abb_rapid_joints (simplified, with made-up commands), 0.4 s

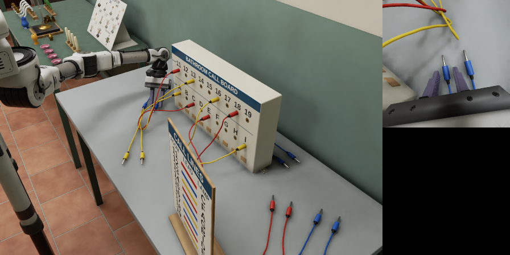R joints -47 75 92 47 -104 -104 135, 763 174 18, -41 -39 -83, -69 73 0, 32. Torso joints 687. Base. Camera 152 -1014 885, 44 66 -60, 82 -57 -2
MoveAbsJ [-47.4,75.5,91.6,47.4,-104.2,-103.8,134.8], v10, fine, tool0;
g_MoveTo 32.3;
Set_torso [687.2];
Set_base [0.0,0.0,0.0];

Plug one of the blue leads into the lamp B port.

MoveAbsJ [-47.3,75.4,91.6,47.2,-104.1,-103.8,135.0], v10, fine, tool0;
g_MoveTo 0.3;
Set_base [0.2,0.0,0.0];
